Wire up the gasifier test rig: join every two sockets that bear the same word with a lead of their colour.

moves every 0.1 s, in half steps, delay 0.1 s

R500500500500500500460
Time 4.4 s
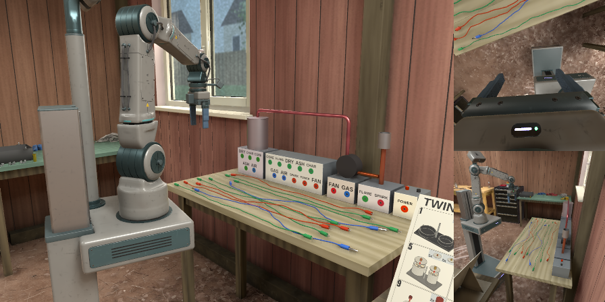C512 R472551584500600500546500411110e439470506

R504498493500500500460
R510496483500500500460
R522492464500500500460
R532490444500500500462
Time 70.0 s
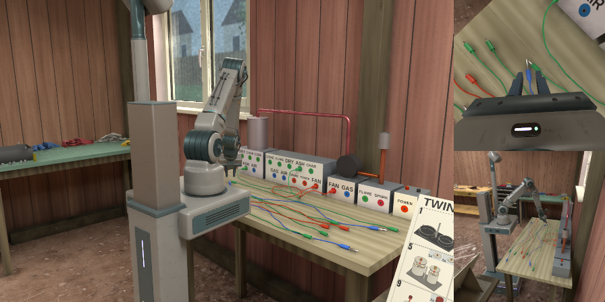C512 R501627686498587550600500504026e506499616

hold
R499510498500496500494
R498522497500492500500
R498532497500490500500
R498536497500490500500
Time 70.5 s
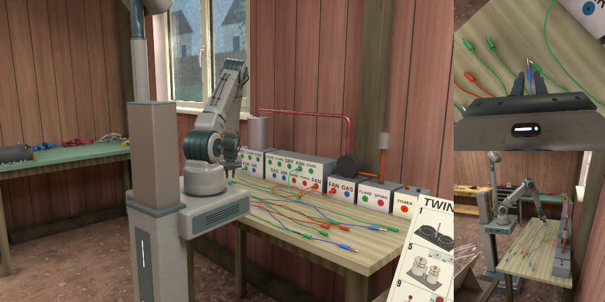C512 R500630686496587550600500507020e509502618

R497534500
R500528500500498500500
R500520500
R502512499
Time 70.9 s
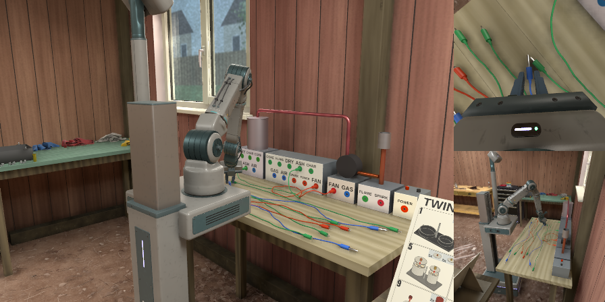C512 R500637685494587549599500511020e512507621

hold
hold
R499504498500500500480
hold
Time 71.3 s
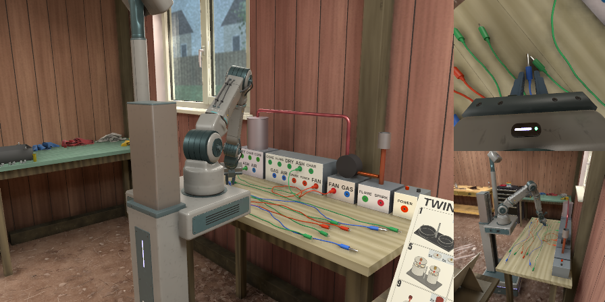C512 R500638686494587550599500511020e512507621

hold
hold
hold
hold
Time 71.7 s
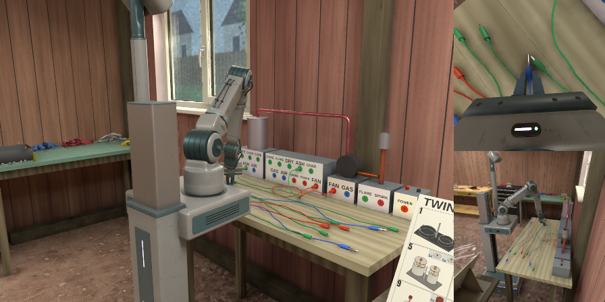C512 R500638685494586550599500511012e512507621

R503498498498500501504
R505490496
R509476493500504500500
R514464489502510499500
R521460488500518500500
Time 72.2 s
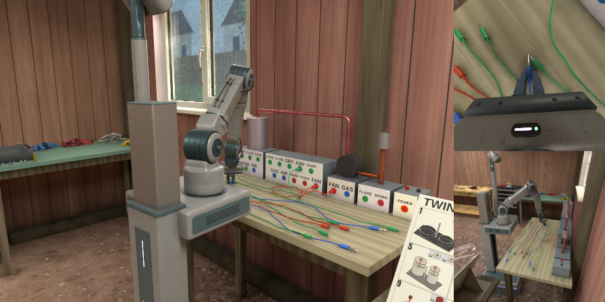C512 R501634684495587550600500509012e511503618

R528460488500526500500
R536464487500530500500
R538470487499534498500
R543478486499534498500
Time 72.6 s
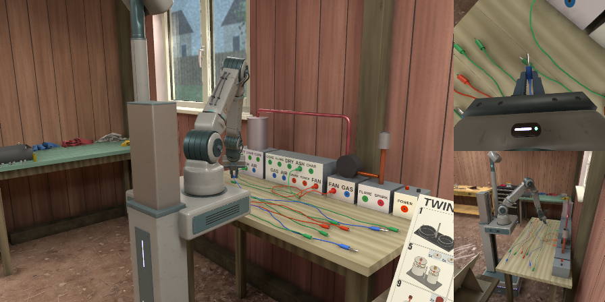C512 R508626681505587550599501490012e504496614

R547484488500534500500
R551490487502534499500
R553494489502534499500
R553500489499534498500
